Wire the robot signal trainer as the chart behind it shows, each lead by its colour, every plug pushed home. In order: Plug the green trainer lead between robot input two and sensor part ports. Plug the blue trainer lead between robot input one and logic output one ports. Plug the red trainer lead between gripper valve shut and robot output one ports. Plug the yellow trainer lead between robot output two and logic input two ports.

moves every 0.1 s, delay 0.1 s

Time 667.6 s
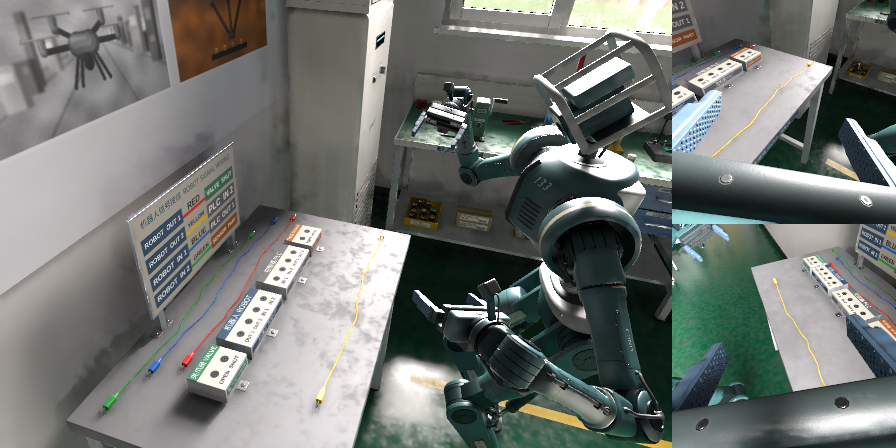C533 R575616550454537419412489546110e628664605 L558640413473528592595521522110e636665369

hold
R500497500 L500497500
R500490500e500490500 L500490500e500491500
R500482500e500482500 L500482500e500482500
R500476500e500477500 L500476500e500477500
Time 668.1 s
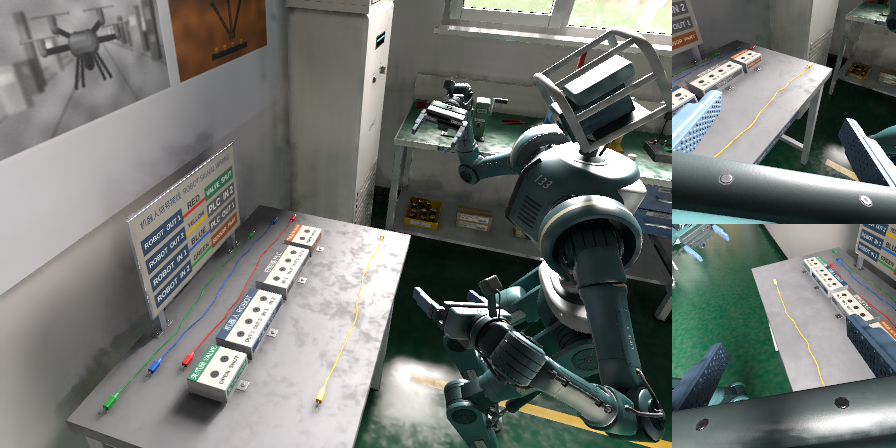C533 R575612550454537419412489546110e628660605 L558635413473528592595521522110e635661369

R500476500e499476501 L500476500e499477499
R500477500e499477501 L500477500e500478499
R500484500e502483498 L500484500e502481501
R500492500e503492498 L500492500e502489502
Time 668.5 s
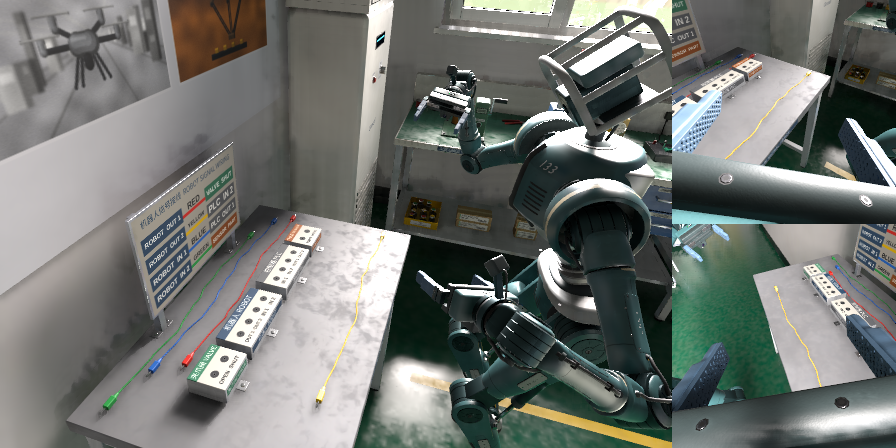C533 R575603550454537419412489546110e628653605 L558627413473528592595521522110e635654369

hold
hold
hold
hold
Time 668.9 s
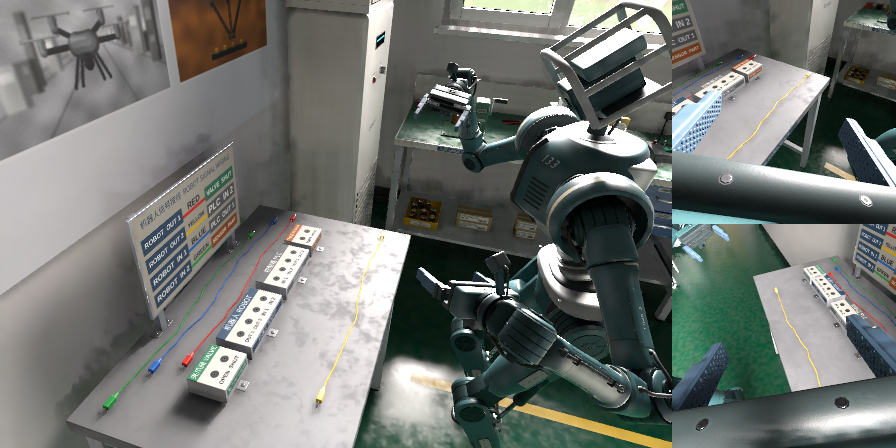C533 R575602550454537419412489546110e628651605 L558626413473528592595521522110e636652369

hold
B502502500
B504505499
B508509498
B511514497
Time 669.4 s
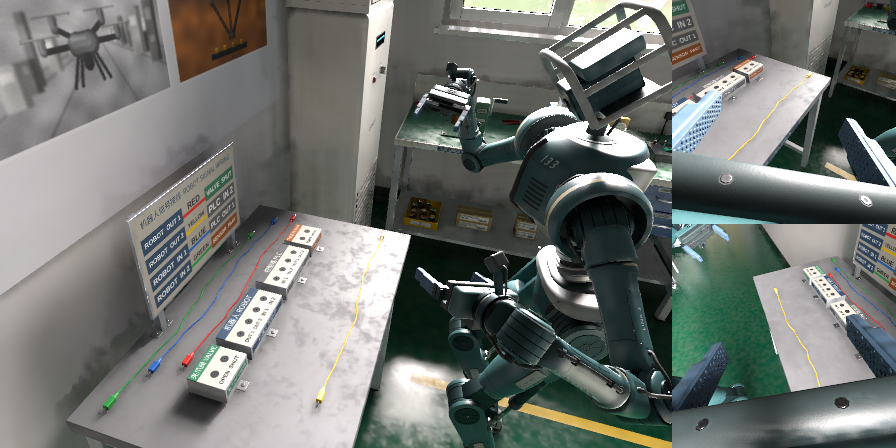C533 R573602549453537420412489546110e627651603 L556626412473528592595521521110e634652368

B514518497
B517521496
B520524496
B523527495
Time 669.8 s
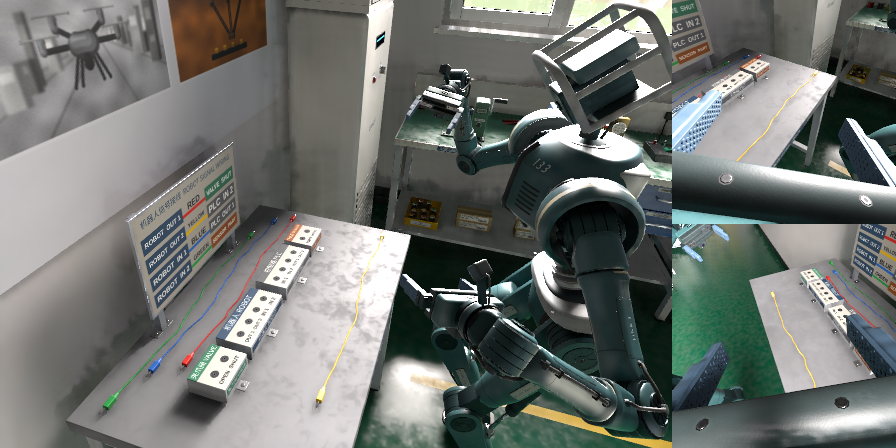C533 R565602543452537420412489547110e620651596 L547626406474528592596521520110e624652361

B525530495
B527532494
B529534493
B530536493
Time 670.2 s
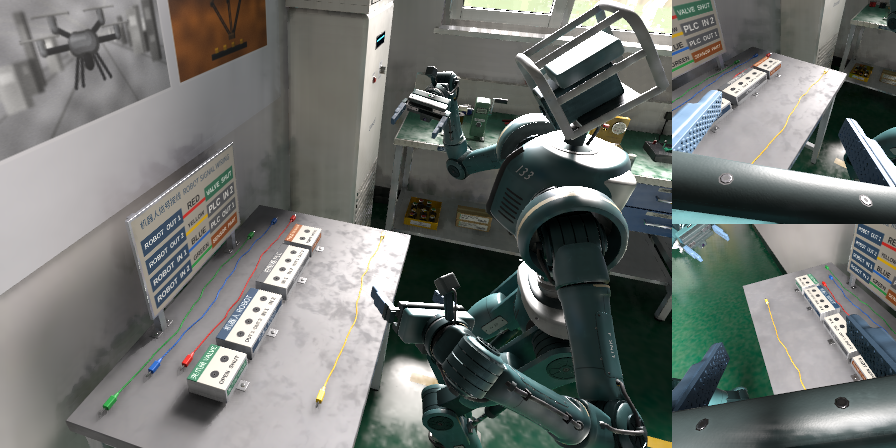C533 R553602533451537421413489549110e608651586 L532626397476528593596521519110e608652350

B531538493
B532539493
B534540492
B534540493
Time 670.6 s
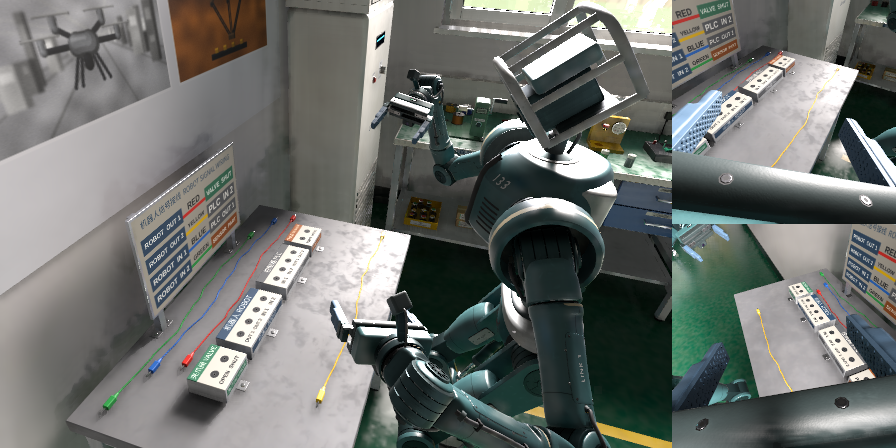C533 R538602522449537422414489550110e594651574 L514626386478528593596521517110e589651338

B533540493
B532539493
B532538493
B531537493
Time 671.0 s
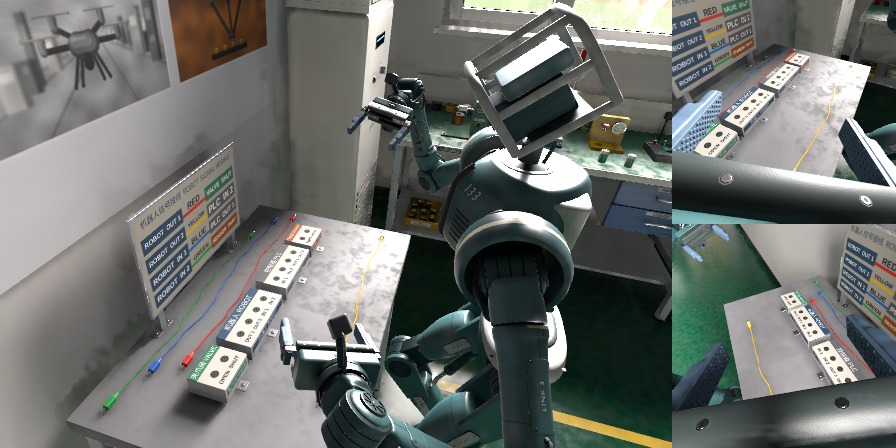C533 R524602512448537423415489552110e583651564 L497626376479528594597521515110e574651329

B530535493
B528533493
B526531494
B523528495
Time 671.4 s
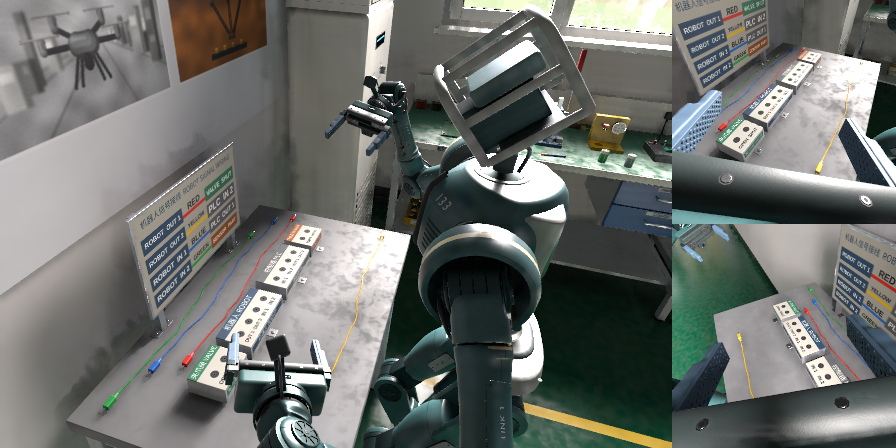C533 R508602502446537424416489554110e567650551 L478626367482528594597521513110e552651316

B520525496
B518522496
B516519496
B513515497
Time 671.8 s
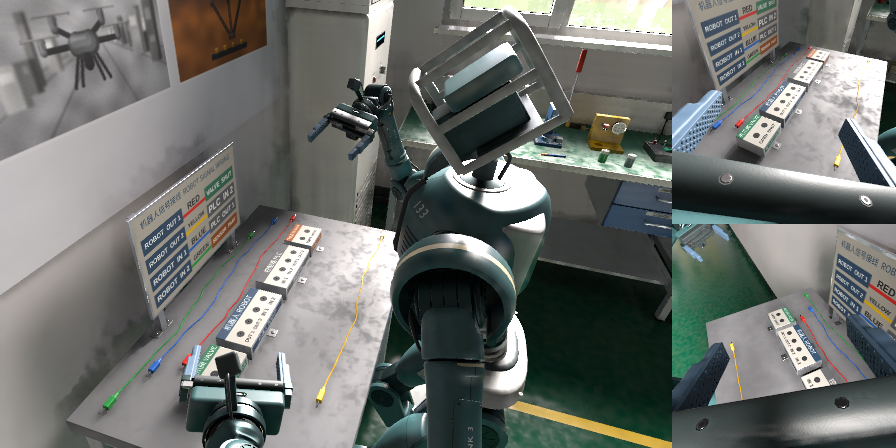C533 R499602495446537425417489555110e558650544 L468626361483528594597521512110e541651309

B509511498
B505507499
hold
hold
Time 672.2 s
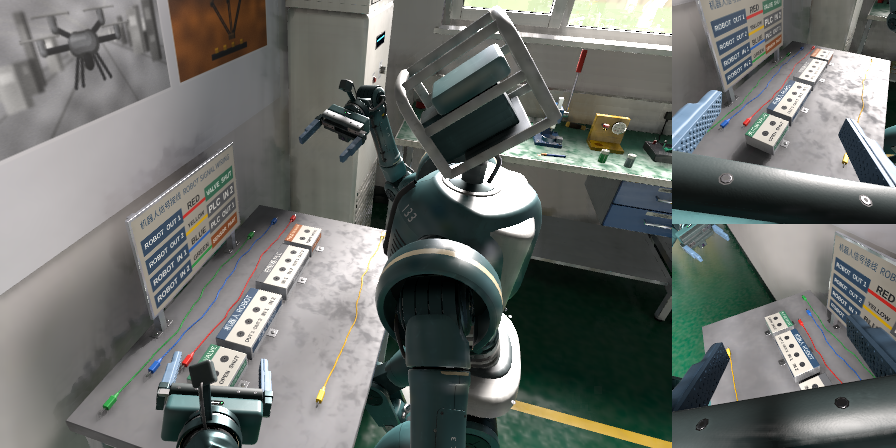C533 R495602493445537425417489555110e555650542 L464626359483528595597521511110e537651307

hold
R496507505502500499460 L493507505496500500460
R491516510503501498460 L483516511492501501460
R485526516505501497460 L473525518487502502460
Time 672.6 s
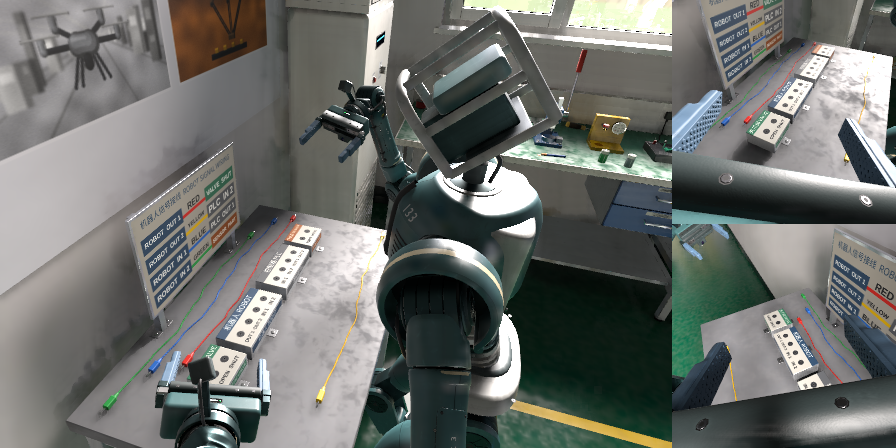C533 R495604495445539426417489555101e555651542 L462628360483531593597522510105e536651307

R481532520507501496460 L466532524483502502460
R479535523508502496460 L462535526481502502460
R480534522508502496460 L463534525481502503460
R484528518506501496460 L470528519484501503460e470452490
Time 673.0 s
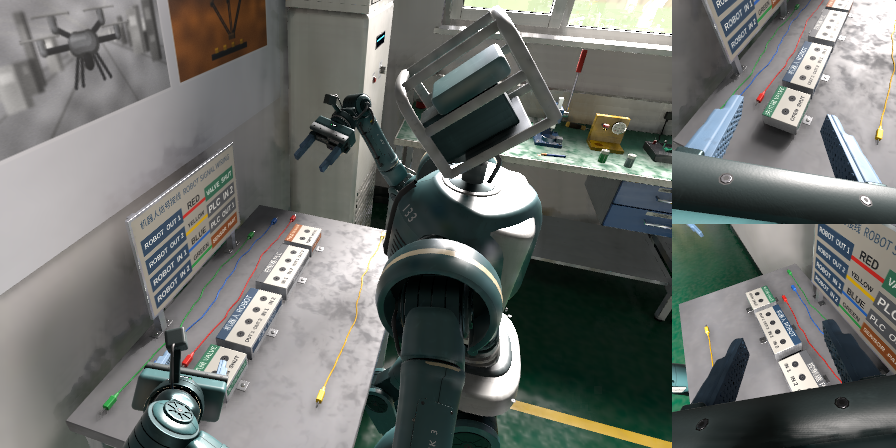C533 R486619504447549431418488556061e559652541 L446643371486555582597526499064e521635301

R488521514505501497465 L477521513488500502462e476462495
R490518512504501498500 L481517510490500502500e477485504
R489518512504501498500 L481516511490501502500e474508513
R486523516505502497500 L477519515487501502500e468522522
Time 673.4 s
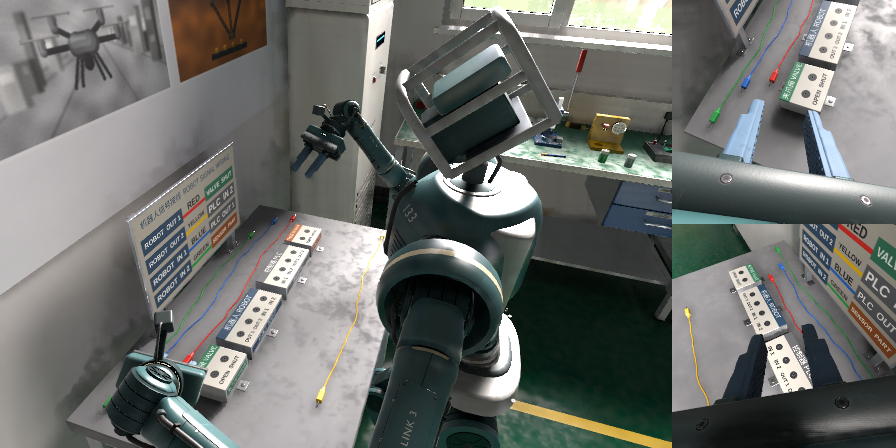C533 R481627509448555435418488556026e559652541 L438651376485567572596528494028e511628302

R483528519507502497500 L473522517484501502500e463525529
R481532522508502496500 L471521518482502503500
R480533524508501496500 L472520517480502503500
R480533525508501496500e492499499 L473519516480502503500
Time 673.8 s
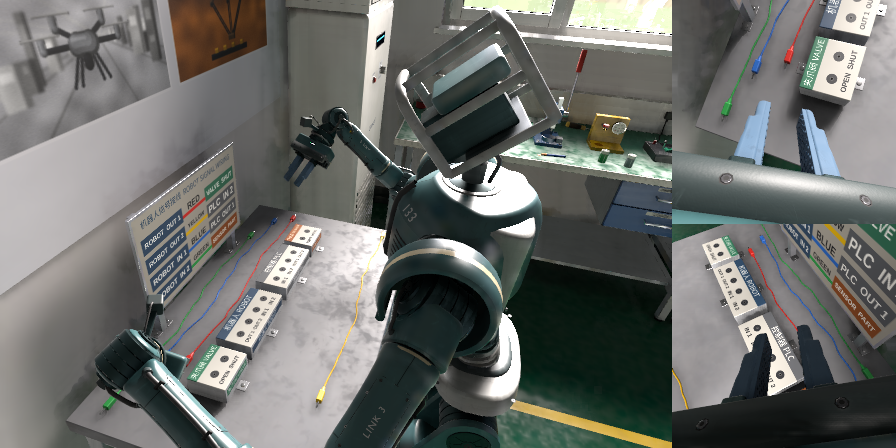C533 R474638517449563441418487556026e558652542 L427659382484581557595529486026e499635311

R479532524507502496500 L474517514480502503500
R478531524508502496500 L475515513480502503500
R478531526508502496500 L476513512480502503500
R478530526508502496500 L477512512480502503500
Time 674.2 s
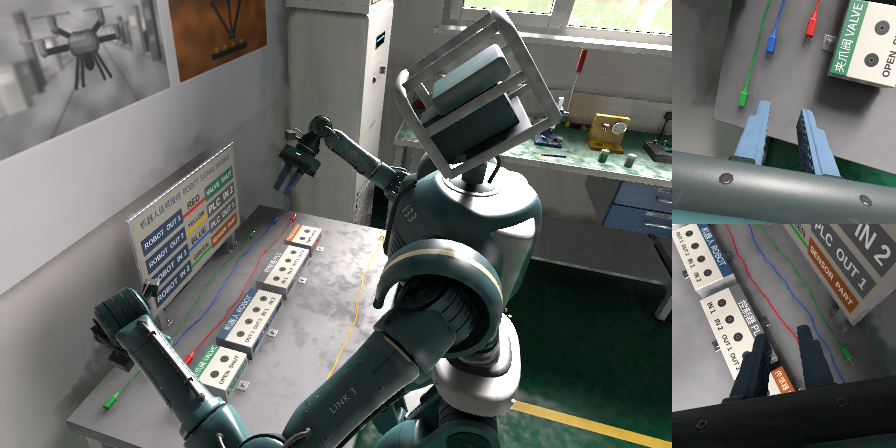C533 R465651527452572449418485556026e554651541 L417666388483593532593526475026e485637326

R478530526508502496500 L478511511480502503500
R477528527508502496500 L479510511481502503500
R477528528507502496500 L478509510481502503500
R477528527507502497500 L478510510480502503500
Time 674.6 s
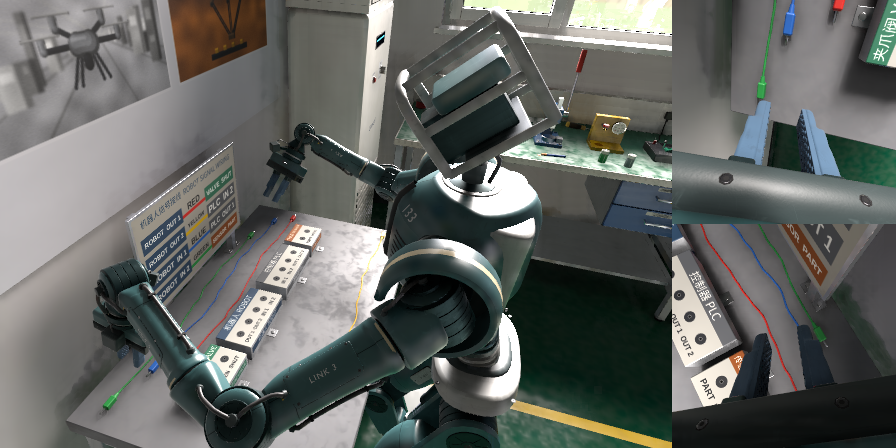C533 R455663538456579458419485556026e547648541 L407670393480598505592520465026e475635341

R478530526508501497500 L479512510480502503500
R482533522507501497500 L481518510480502503500
R487537516506502497500 L482524508481502503500
R492534510505502498500 L487528505485502503500
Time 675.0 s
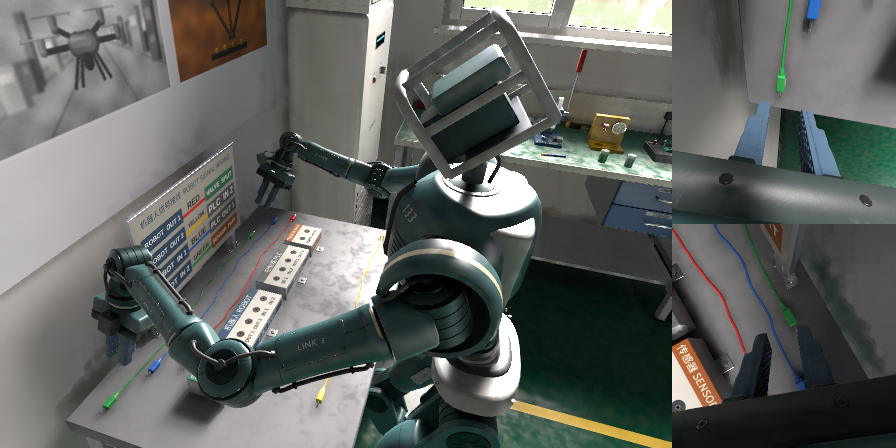C533 R446679549460585467419483556026e537644538 L398678397476594475590511457026e468632363

R496527505503501499500 L493527502490501502500
R499515501 L499520500495501501500
R500506500501500500500e499504496
hold
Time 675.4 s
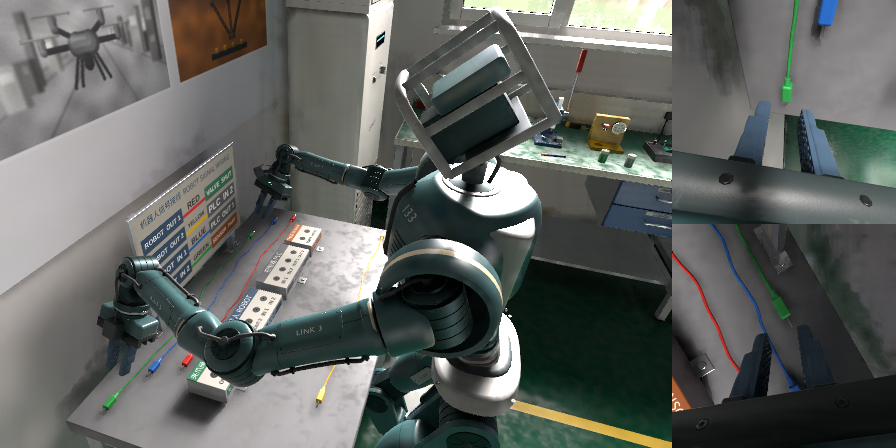C533 R445686550460587470419482556026e535645536 L396686397474590466589509455026e468634369

L500500500
R500501499500500500505 L500501500
R497505496 L498506497500499500500
R494511493 L497514493
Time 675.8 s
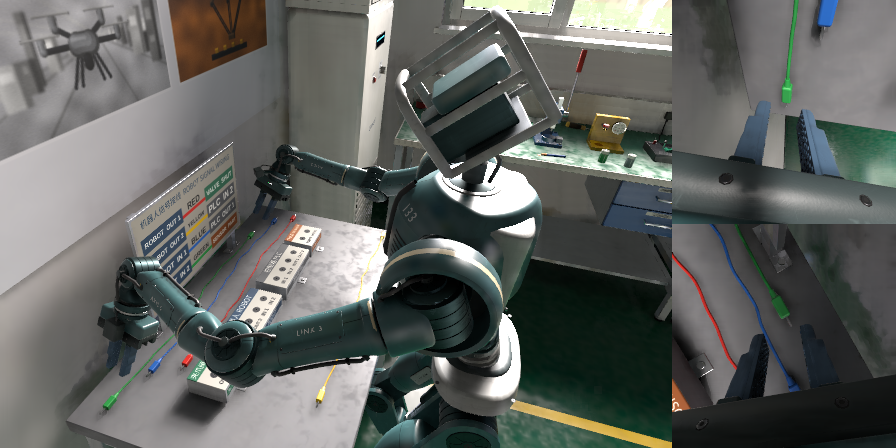C533 R445687549460587470419482556031e535646535 L396687397474590466589509455026e468634369

R489519489500499499500 L494523488500499500500
R487524486 L493528485500499500500
R487523487 L493526487
R491519491 L495521491
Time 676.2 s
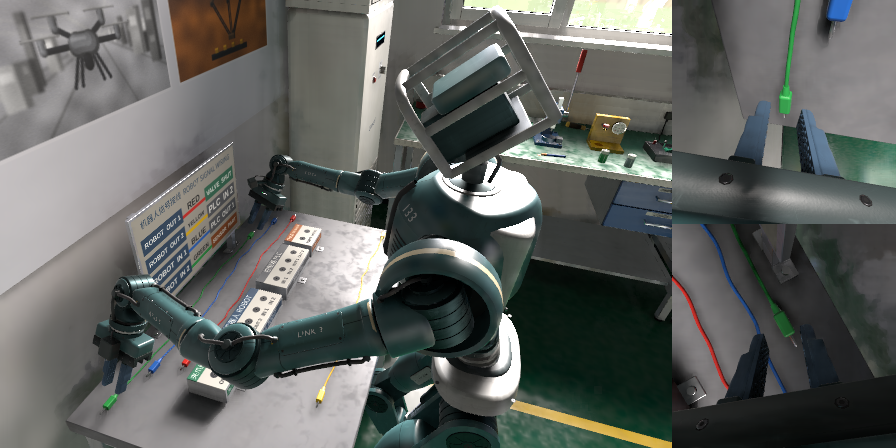C533 R440695545461587470419483556031e531646532 L394696392475590465590508457026e469636370

R494513495 L496514495
R496509497 L497509497
R498505499 L498505498
R499503499
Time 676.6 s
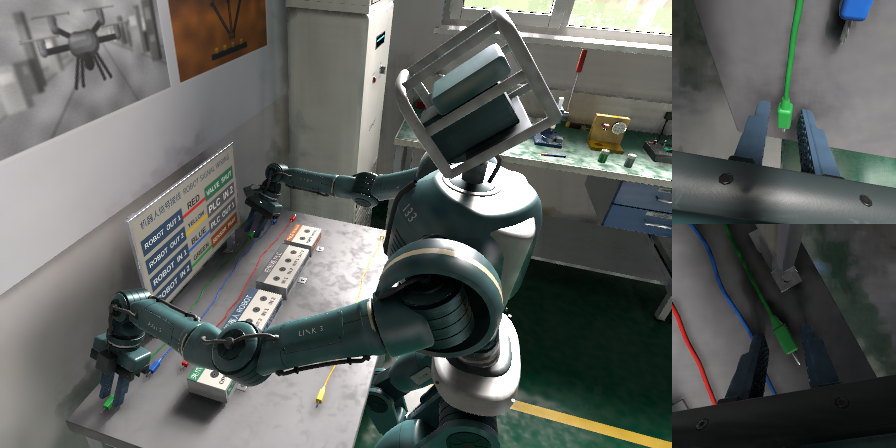C533 R438700543461587470419483556031e528646529 L392701390475590465590509456026e470638372

hold
hold
R500500500500500500469 L500500499500500500474
hold
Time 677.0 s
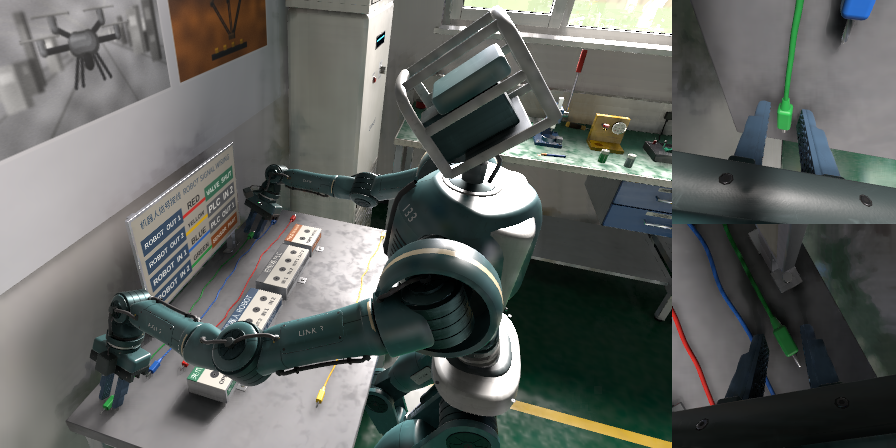C533 R438700542461587470419483556029e527646528 L392702390474590465590509456026e470638372

L500500500
hold
hold
hold
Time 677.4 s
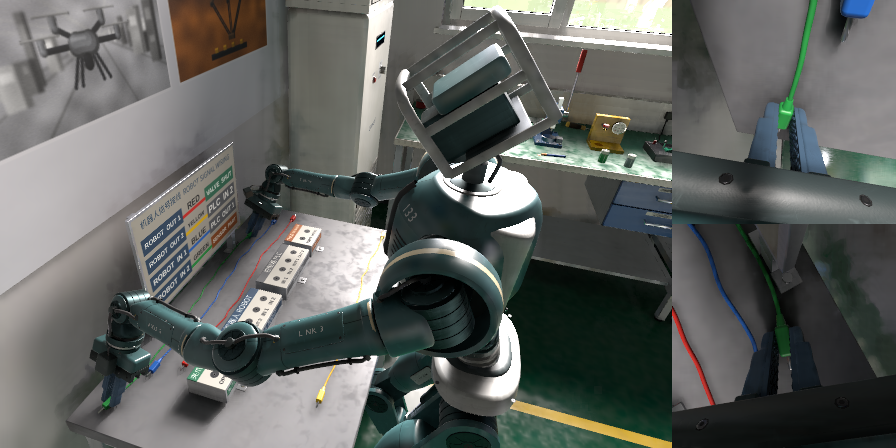C533 R438700542461587470419483556012e527646529 L392702390474590465590509456012e470638372

hold
R502500505502499499500 L503497505
R504500511505497498500 L508493510
R507499519508495497500 L514487517e499498492
